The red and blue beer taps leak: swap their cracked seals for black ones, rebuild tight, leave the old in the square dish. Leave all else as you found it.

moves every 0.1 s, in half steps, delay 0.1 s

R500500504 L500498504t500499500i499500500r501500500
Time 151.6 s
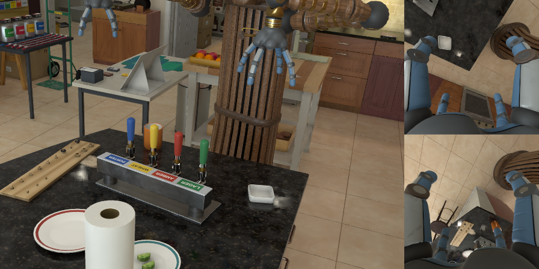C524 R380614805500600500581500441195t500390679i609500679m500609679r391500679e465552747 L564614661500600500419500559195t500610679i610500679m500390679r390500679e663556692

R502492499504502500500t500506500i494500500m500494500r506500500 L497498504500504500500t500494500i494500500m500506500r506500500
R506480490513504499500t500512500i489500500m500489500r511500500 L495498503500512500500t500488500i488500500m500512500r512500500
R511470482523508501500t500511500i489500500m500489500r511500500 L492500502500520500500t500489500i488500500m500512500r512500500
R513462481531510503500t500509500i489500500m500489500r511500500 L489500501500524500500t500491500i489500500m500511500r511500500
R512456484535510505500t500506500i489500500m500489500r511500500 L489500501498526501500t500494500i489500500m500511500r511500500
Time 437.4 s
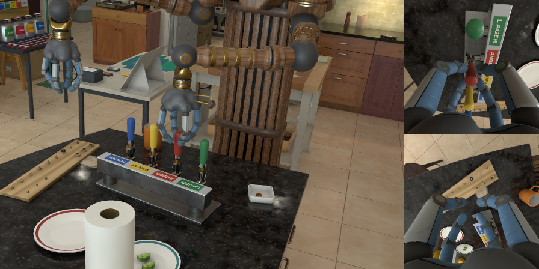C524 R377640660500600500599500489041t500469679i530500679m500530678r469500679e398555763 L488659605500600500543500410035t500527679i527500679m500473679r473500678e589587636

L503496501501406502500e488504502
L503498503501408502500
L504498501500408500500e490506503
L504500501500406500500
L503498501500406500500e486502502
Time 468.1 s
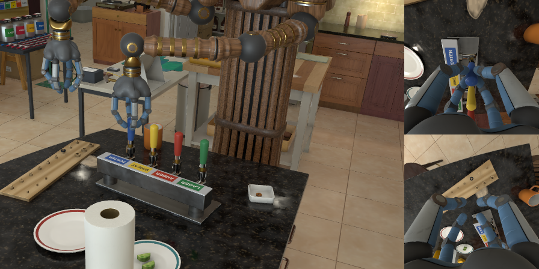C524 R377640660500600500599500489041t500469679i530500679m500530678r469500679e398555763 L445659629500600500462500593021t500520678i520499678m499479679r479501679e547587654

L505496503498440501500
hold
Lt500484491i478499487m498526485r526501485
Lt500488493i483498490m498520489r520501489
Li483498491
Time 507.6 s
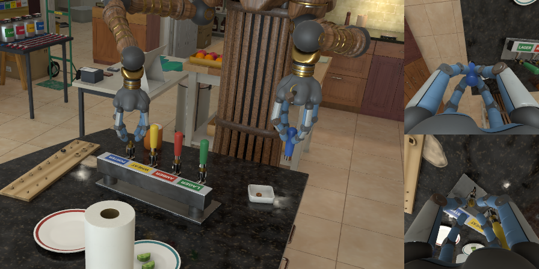C524 R445670629500600500583500445041t500469679i530500679m500530678r469500679e416567725 L570625549500600500406500466022t500521678i520501679m500479678r478500678e629571635

Lt499489494i484500491m500515492r518500490
R501502502
R499510503
R497520505
R497530505
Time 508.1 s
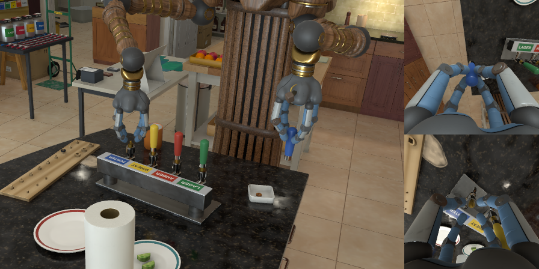C524 R445671629500600501583500445041t500469679i530500679m500530678r469500679e416567725 L570625549500600500406500466022t500521678i520501679m500479678r478500678e629571635

R499536503498500501500
R499534503
R499528504
R501522504
R501514502
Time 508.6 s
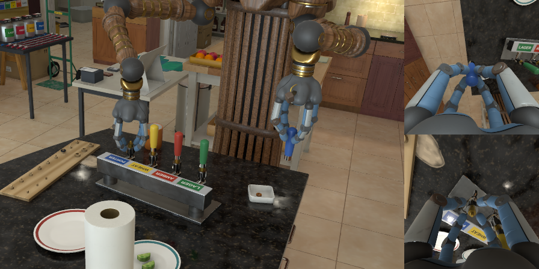C524 R445680630500600500583500445041t500469679i530500679m500530678r469500679e416572724 L570625549500600500406500466022t500521678i520501679m500479678r478500678e629571635

R499504503
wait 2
Rt500501500i499500500m500499500r502500500
Rt500504500i495500500m500496500r505500500
Rt500504500
Rt500504500i495500500m500496500r505500500
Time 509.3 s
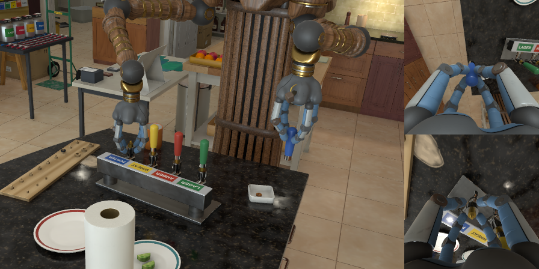C524 R445682629500600500583500445039t500471679i529500679m500530678r471500679e416573724 L570625549500600500406500466022t500521678i520501679m500479678r478500678e629571635

Rt500504500i495500500m500496500r505500500
Rt500504500i495500500m500496500r505500500
Rt500504500i495500500m500501500r505500500
R499498504t500504501i500500499m500501500r500500499
Rt500501499i495500498m500496498r505500498
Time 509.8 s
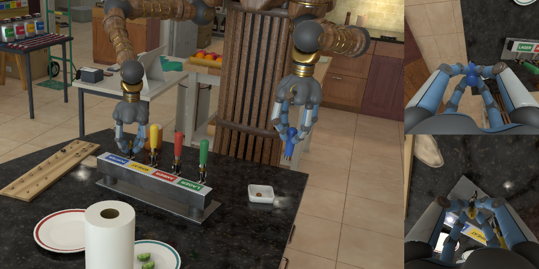C524 R445682629500600500583500445029t500477679i524500680m500526679r476500680e416573724 L570625549500600500406500466022t500521678i520501679m500479678r478500678e629571635

Rt500507495i485500492m500484493r515500492
Rt500514491i476500486m500476487r525499486
Rt500516490i473500484m500474485r528500483
Rt500516491m500475486
R499496504500492500500r527500484
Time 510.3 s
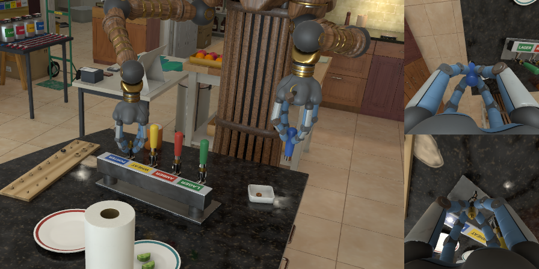C524 R445682629500600500583500444025t500479677i522500678m500524678r477500679e416573724 L570625549500600500406500466022t500521678i520501679m500479678r478500678e629571635

R499496504500480500500t500515492
R499496504500470500500
R501496504500464500500
R501496504500456500500
R501496504500446500500
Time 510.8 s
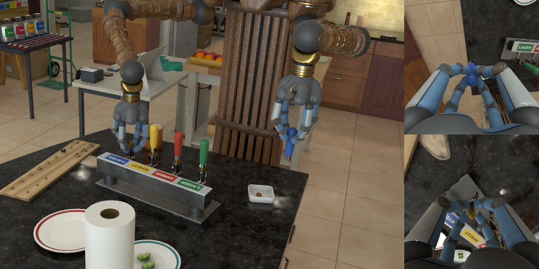C524 R445682629500600500594500467025t500479678i522499678m500524678r477500679e416574724 L570625549500600500406500466022t500521678i520501679m500479678r478500678e629571635

R501496504500434500500
R499496504500422500500
R499496504500414500500
R501496504500408500500
R502496506500404500500
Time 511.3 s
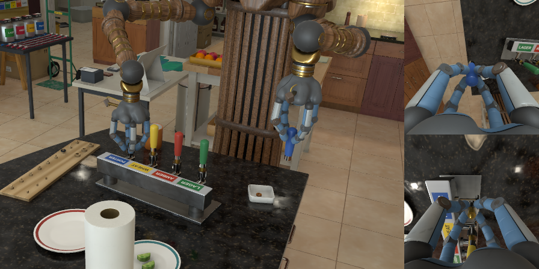C524 R445682629500600500593500536025t500479678i522499678m500524678r477500679e416576725 L570625549500600500406500466022t500521678i520501679m500479678r478500678e629571635

R502496506500404500500
R500496506500404500500
R500496506500404500500
R500496506500404500500 Lt499489494m499515492r519501489
R500496506500404500500
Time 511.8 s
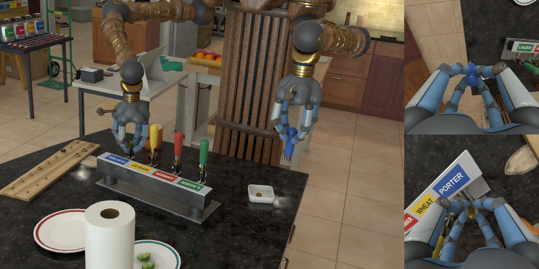C524 R445682629500600499527501596025t500479678i522499678m500523678r477499679e415578726 L570625549500600500406500466022t500521678i520501679m500479678r478500678e629571635

R500496506500406500500
R500496506500406500500
R500496506503404501500
R498496507501404502500
R498496507500404500500
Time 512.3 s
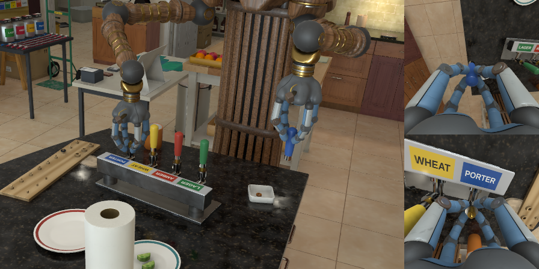C524 R445682629500600500441500580025t500479678i522499678m500523678r478499679e415580726 L570625549500600500406500466022t500521678i520500679m500479678r478501678e629571635

R498496507500404500500
R498496507500404500500
R498496507500404500500
R498496507501406502500
R497496505501406502500
